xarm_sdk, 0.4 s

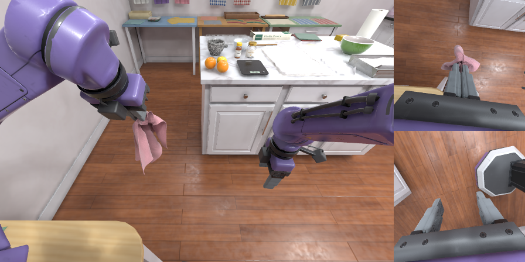R 417 -191 928, 0 1 -100, -100 1 0, 66. L 414 168 1150, 47 0 -88, 0 -100 0, 5. Base. Head 5 45. Camera 131 6 1389, 70 6 -71, 9 -100 0
right.set_servo_cartesian([416.7, -190.6, 927.6, -180.0, 0.5, -90.7])
right.set_gripper_position(596)
left.set_servo_cartesian([414.4, 168.3, 1149.7, -179.8, -28.1, -0.1])
left.set_gripper_position(46)
base.move(0.0, 0.0, 0.0)
head.move(5.0, 45.0)

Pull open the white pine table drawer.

right.set_servo_cartesian([417.1, -188.3, 927.8, -180.0, 0.4, -90.7])
left.set_servo_cartesian([413.4, 170.3, 1149.5, -179.9, -28.1, -0.1])
left.set_gripper_position(62)
base.move(0.4, 0.0, -1.7)
head.move(5.1, 45.0)
